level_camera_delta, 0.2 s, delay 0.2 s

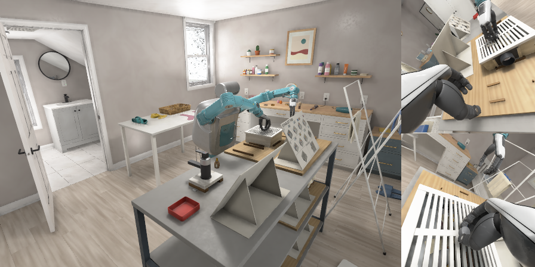R 485 541 1690, 2 100 3, 96 -3 28, 14, tips 14 30 124, 23 59 125, 4 60 125. L 753 474 1839, 0 100 0, 28 0 96, 40, tips 15 -19 124, 21 -74 126, 4 -74 125. Base. Camera 665, -1 32 95, 100 4 0

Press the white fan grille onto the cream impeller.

R500496500500500500503t500498500i500502500m500501500 L500500500500500500501t500500500i500500500m500500500 B500500500
